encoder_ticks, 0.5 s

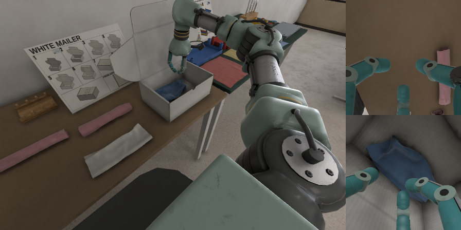R joints 95 61 -88 73 127 -114 -59, 540 -496 146, 8 0 -100, -31 95 -2, 30, tips 0 -45 146, 10 6 147, -10 6 147. L joints 105 54 -91 109 -131 120 33, 495 311 200, 17 10 -98, 92 33 20, 40, tips 0 28 147, 25 -14 146, -25 -14 147. Torso joints 303. Base. Head -42 48. Camera 84 -53 536, 49 -45 -75, -67 -74 0
3134,2743,1050,2874,3494,755,1377,30,0,-45,146,10,6,147,-10,6,147,3242,2666,1017,3286,562,3412,2420,40,0,28,147,25,-14,146,-25,-14,147,303,0,0,2048,1572,2595

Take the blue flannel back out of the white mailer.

3090,2695,1027,2762,3479,790,1463,30,0,-45,146,10,5,146,-10,5,146,3242,2667,1017,3286,562,3412,2420,41,0,28,147,25,-14,146,-25,-15,146,303,0,0,2048,1572,2595
